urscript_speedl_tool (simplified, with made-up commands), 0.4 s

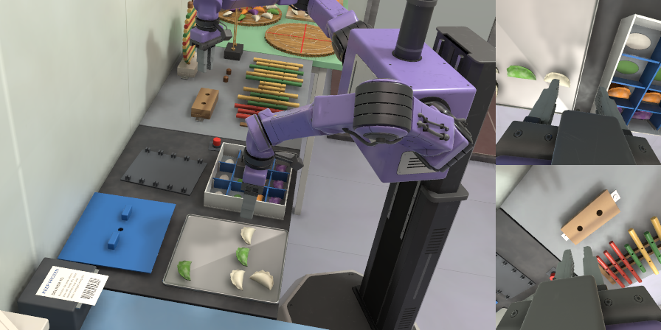R -61 764 1583, 0 100 0, 61 0 79, 18. L 77 852 1053, -7 100 2, 13 -1 99, 58. Base. Camera 926, 5 57 82, 100 -9 0

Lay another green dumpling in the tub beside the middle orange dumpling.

right: speedl(in_tool([0.000, 0.000, 0.000, 0.00, 0.00, 0.00]), a=5)
right: rq_move(206)
left: speedl(in_tool([-0.026, -0.191, 0.047, 0.01, 0.09, -0.02]), a=5)
left: rq_move(97)
set_base([0.000, 0.000, 0.000])
